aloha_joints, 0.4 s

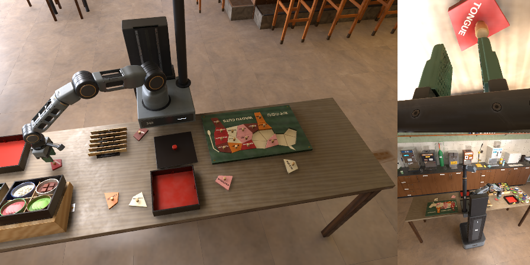R joints 72 70 54 0 56 -156, 250 -572 40, 0 0 -100, 99 -10 -1, 32. Torso joints 564. Base. Camera 1135 42 1148, -63 11 -77, 18 98 0
[1.248, 1.226, 0.951, -0.005, 0.969, -2.715, 0.34, 0.564, 0.000, 0.000, 0.000]

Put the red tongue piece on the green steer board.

[1.216, 1.270, 0.863, -0.004, 1.013, -2.709, 0.34, 0.564, 0.000, 0.000, 0.000]
